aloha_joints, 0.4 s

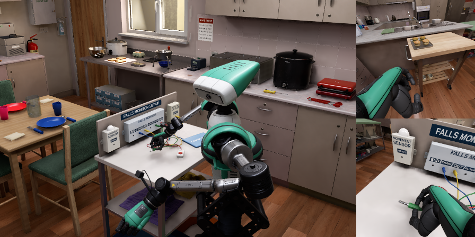R joints 77 105 -106 122 -144 30 -81, 387 -422 48, 22 37 -90, 77 -64 -8, 1, tips 18 35 105, 19 58 107, 7 44 63, -10 42 57, -22 41 51. L joints 68 109 -81 133 38 -50 119, 418 436 165, 44 -26 -86, -50 -86 0, 13, tips 17 -27 107, 17 -67 108, 7 -44 74, -10 -41 66, -21 -39 60. Torso joints 289. Base. Camera 193 1443 998, 3 -93 -37, -100 -3 1
[1.195, 1.910, -1.414, 2.318, 0.668, -0.870, 2.083, 0.14, 0.017, -0.027, 0.107, 0.017, -0.067, 0.108, 0.007, -0.044, 0.074, -0.010, -0.041, 0.066, -0.021, -0.039, 0.060, 1.344, 1.833, -1.851, 2.138, -2.515, 0.518, -1.412, 0.01, 0.018, 0.035, 0.105, 0.019, 0.058, 0.107, 0.007, 0.044, 0.063, -0.010, 0.042, 0.057, -0.022, 0.041, 0.051, 0.289, 0.000, 0.000, 0.000]

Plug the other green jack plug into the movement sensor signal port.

[1.195, 1.909, -1.414, 2.318, 0.668, -0.870, 2.082, 0.13, 0.017, -0.027, 0.107, 0.018, -0.066, 0.108, 0.007, -0.044, 0.074, -0.010, -0.041, 0.065, -0.021, -0.039, 0.060, 1.410, 1.727, -1.755, 2.153, -2.386, 0.853, -1.185, 0.00, 0.019, 0.044, 0.101, 0.020, 0.048, 0.101, 0.007, 0.045, 0.062, -0.010, 0.042, 0.056, -0.021, 0.041, 0.051, 0.289, 0.000, 0.000, 0.000]
